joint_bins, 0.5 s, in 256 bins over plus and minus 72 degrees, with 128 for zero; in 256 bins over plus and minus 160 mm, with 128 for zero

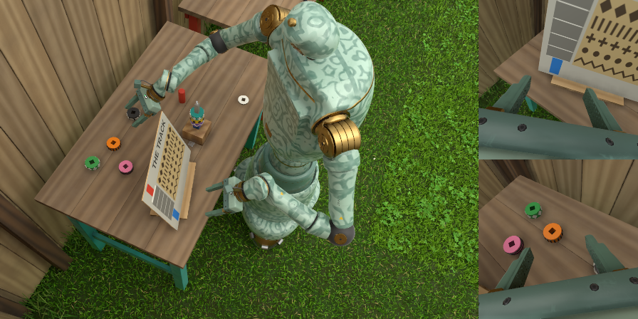R joints 37 36 -40 96 34 -63 -124, 620 -244 852, 76 7 -64, 10 -100 0, 80. L joints 6 44 -28 135 30 -71 -126, 444 198 883, 75 -24 -62, -31 -95 -1, 80. Torso joints 316. Base. Camera 628 690 2171, -23 -42 -88, -94 33 9

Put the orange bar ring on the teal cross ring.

128 128 128 128 128 128 128 185 128 128 128 128 128 128 128 187 128 137 121 134
